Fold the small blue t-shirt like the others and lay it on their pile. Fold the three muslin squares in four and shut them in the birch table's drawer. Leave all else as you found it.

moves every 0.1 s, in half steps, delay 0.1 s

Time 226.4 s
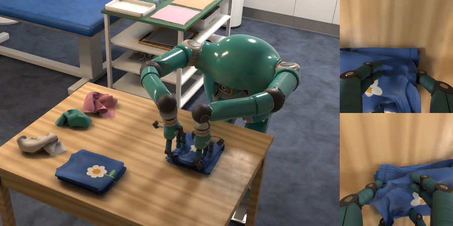C533 R516787623519598506544486589055t500463646i512536647m488536647e489736692 L543787610510599510455514412055t500537646i512465647m488464647e607732633

R500506502
hold
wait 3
L500502500
R502504500 L502504500
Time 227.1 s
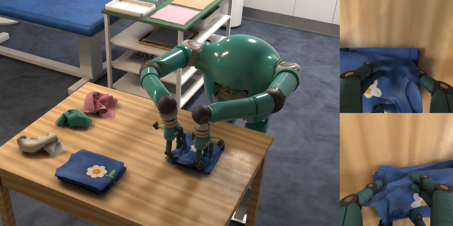C533 R516788624519598506544486589055t500463646i512536647m488536647e489737692 L543788610510599510455514412056t500537646i512464647m488464647e606733633

R502506500 L502506500t500501500
R502508500 L502506500
R500508500 L500506500
R500508500 L500506500
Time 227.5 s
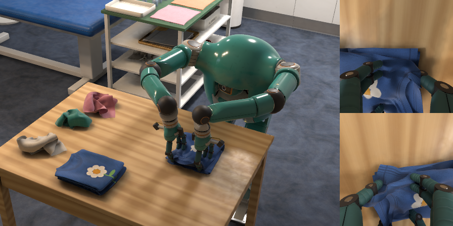C533 R516789624519598506544486589056t500463646i512536647m488536647e489737692 L543789610509599510455513412056t500538646i512464647m488464647e607733633

hold
hold
R502508502t500499500 L502506500
hold
